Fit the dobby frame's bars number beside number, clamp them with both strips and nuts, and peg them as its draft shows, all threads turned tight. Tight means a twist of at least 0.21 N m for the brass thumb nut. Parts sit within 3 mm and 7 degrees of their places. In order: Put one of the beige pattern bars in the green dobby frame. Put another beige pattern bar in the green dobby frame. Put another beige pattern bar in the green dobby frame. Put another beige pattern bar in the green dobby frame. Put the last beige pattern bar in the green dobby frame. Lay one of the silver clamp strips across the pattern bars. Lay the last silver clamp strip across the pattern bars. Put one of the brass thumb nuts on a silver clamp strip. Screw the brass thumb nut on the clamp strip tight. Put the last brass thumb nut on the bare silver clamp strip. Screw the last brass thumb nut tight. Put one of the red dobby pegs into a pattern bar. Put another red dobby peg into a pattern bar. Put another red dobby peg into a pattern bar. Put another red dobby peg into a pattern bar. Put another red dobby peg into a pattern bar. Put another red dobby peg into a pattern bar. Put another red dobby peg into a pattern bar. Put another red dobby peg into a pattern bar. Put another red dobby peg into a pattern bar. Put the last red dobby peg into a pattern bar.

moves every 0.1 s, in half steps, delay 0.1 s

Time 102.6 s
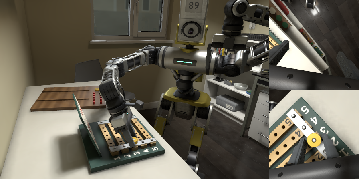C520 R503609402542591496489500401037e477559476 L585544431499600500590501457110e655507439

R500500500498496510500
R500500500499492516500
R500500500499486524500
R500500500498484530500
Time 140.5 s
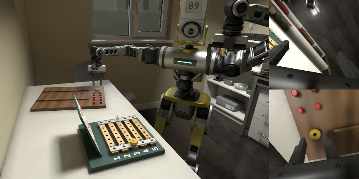C520 R440607549500600500402500479036e488557603 L585544431499600500590501457110e655507439

hold
hold
R498520498500500500503
R498540500
R498546500
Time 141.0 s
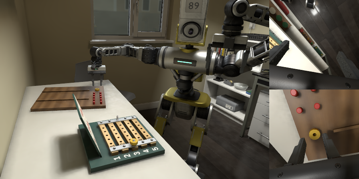C520 R439610549500600500402500479039e488557603 L585544431499600500590501457110e655507439

R500538500
R500522500e502510500
Re502508500
hold
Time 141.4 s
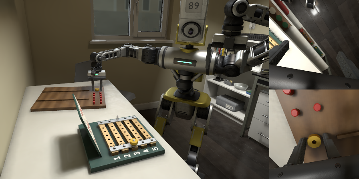C520 R439617549500600500402500479039e488558603 L585544431499600500590501457110e655507439

R500500500
R500500500500498500461
hold
hold
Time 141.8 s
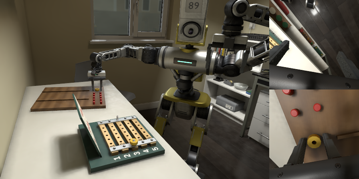C520 R439617549500600500402500479029e487558603 L585544431499600500590501457110e655507439

hold
R500496500
R500478500
R501454496
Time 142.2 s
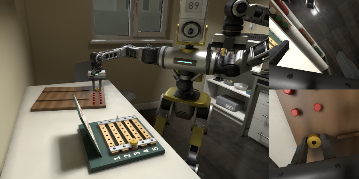C520 R439616549500600500402500479029e488558603 L585544431499600500590501457110e655507439

R508432483500494500500e491494496
R516424463500486500500e478494489
R526446434500476500500e461496479
R537476414500468500500e449498469
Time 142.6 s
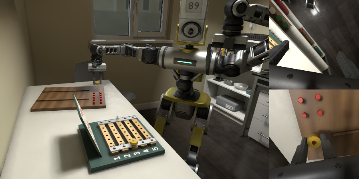C520 R441602544500600500404500472029e486557602 L585544431499600500590501457110e655507439

R541496403500464500500
R542502401500464500500
R542502401500464498500
R541500403498462500500
